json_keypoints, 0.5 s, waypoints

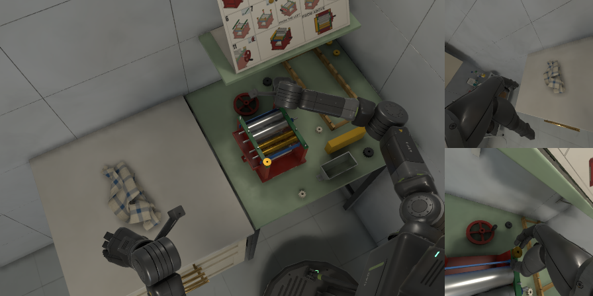R 504 -512 147, 0 0 -100, 39 -92 0, 32, tips 14 23 124, 24 70 125, 6 70 125, -10 41 63, -22 40 56. L 596 152 387, 0 0 -100, -100 0 0, 96, tips 15 12 123, 21 -106 124, 4 -106 125, -13 -107 122, -28 -104 102. Base. Camera 310 201 1329, 22 -36 -91, -89 -45 -3
{"right": {"points": [503.4, -511.8, 266.8, 493.6, -488.3, 146.7, 513.7, -535.9, 146.8], "thumb": [13.8, 23.3, 124.1], "index": [23.8, 70.0, 125.3], "middle": [6.0, 70.1, 125.0], "ring": [-9.8, 41.1, 62.9], "little": [-22.1, 39.6, 56.0]}, "left": {"points": [596.4, 151.8, 507.0, 538.1, 151.9, 387.1, 654.1, 151.9, 386.8], "thumb": [15.0, 12.0, 123.1], "index": [21.1, -105.7, 124.2], "middle": [4.0, -106.2, 125.3], "ring": [-12.6, -106.9, 121.5], "little": [-28.1, -104.4, 102.2]}, "base": [0.0, 0.0, 0.000]}

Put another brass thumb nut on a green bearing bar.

{"right": {"points": [503.3, -509.3, 285.3, 493.1, -485.8, 165.2, 513.7, -533.1, 165.3], "thumb": [14.2, 23.3, 124.4], "index": [23.8, 69.4, 125.2], "middle": [5.8, 70.5, 125.0], "ring": [-9.8, 39.9, 65.4], "little": [-20.9, 39.4, 59.5]}, "left": {"points": [596.2, 151.5, 507.2, 537.9, 151.7, 387.3, 653.9, 151.7, 387.0]}, "base": [0.2, -0.1, 0.000]}
